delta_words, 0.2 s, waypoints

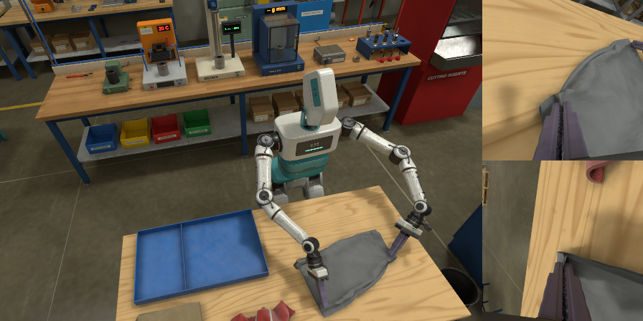R 303 1357 464, 19 64 -74, -16 76 62, 3. L 669 1352 694, -53 67 -52, -79 -61 3, 4. Base. Camera 1386, -3 70 71, 100 4 0

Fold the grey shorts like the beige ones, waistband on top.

R up 1 near 1 tipaway 0 open 15 L right 0 ccw 1 open 10
